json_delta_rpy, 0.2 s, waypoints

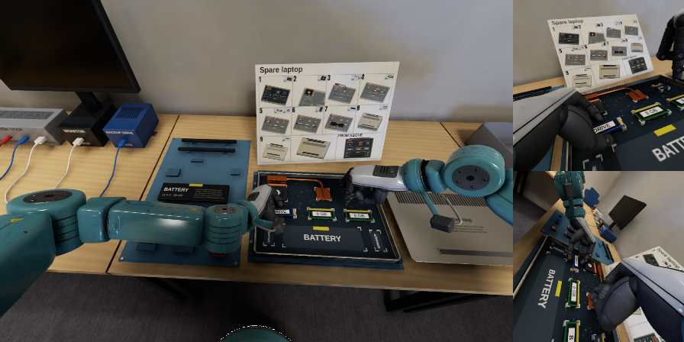R 457 -207 97, 7 12 -99, 50 86 14, 0, tips 21 44 81, 17 48 124, 6 43 75. L 455 -47 29, 7 -56 -83, -100 -4 -6, 18, tips 15 -23 124, 16 -70 126, 6 -44 74. Base. Camera 179 3 529, 63 3 -77, 4 -100 0

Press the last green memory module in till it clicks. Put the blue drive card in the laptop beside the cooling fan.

{"right": {"position": {"x": 0.0, "y": 0.1, "z": 0.0}, "thumb": {"thumb_x": 0.0, "thumb_y": 0.1, "thumb_z": 0.1}, "index": {"index_x": -0.2, "index_y": 0.0, "index_z": 0.3}, "middle": {"middle_x": -0.1, "middle_y": -0.3, "middle_z": 0.0}}, "left": {"position": {"x": 0.8, "y": 0.1, "z": -1.7}, "rotation": {"roll": -5.6, "pitch": 2.5, "yaw": -0.6}, "thumb": {"thumb_x": 0.2, "thumb_y": -0.1, "thumb_z": 0.0}, "index": {"index_x": -0.1, "index_y": 0.0, "index_z": 0.0}, "middle": {"middle_x": 0.0, "middle_y": -0.2, "middle_z": 0.1}}, "base": {"forward": 0.1, "left": 0.0, "turn_left": 0.0}}
